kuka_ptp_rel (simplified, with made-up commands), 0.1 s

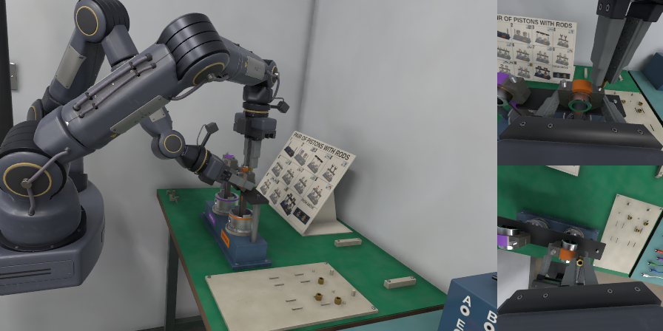R joints 5 47 46 76 -48 85 -153, 528 -83 253, 0 0 -100, 30 -95 0, 12. L joints -66 57 -30 113 58 -38 -20, 524 -54 195, 91 -2 -42, -2 -100 0, 74. Torso joints 551. Base. Camera 152 -910 484, 39 88 -25, 92 -38 10

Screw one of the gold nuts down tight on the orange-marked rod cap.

R: PTP_REL {A1 0.08, A2 0.13, A3 -0.09, A4 0.17, A5 -0.10, A6 -0.28, A7 0.05}
R: GRIP(0.0)
L: GRIP(64.1)
